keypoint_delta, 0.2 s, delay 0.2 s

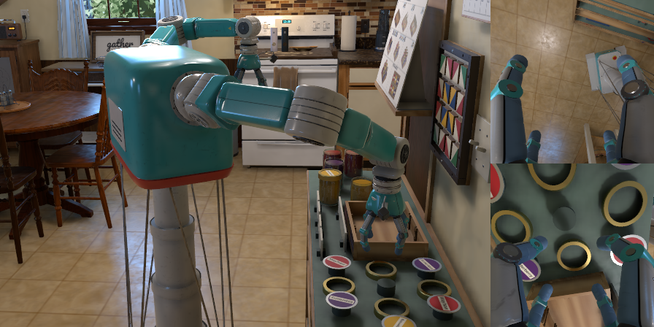R 301 576 1124, 1 100 0, -47 0 88, 80, tips 0 -47 123, 46 0 123, 0 46 123, -47 0 123. L 7 379 1892, 0 100 0, 81 0 -58, 126, tips 0 73 123, 73 0 123, 0 -73 123, -73 0 123. Base. Camera 687, -1 32 95, 100 2 0

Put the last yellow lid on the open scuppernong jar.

R493517383501500498494498504t500500500i500500500m500500500r500500500 L500500500 B500500500
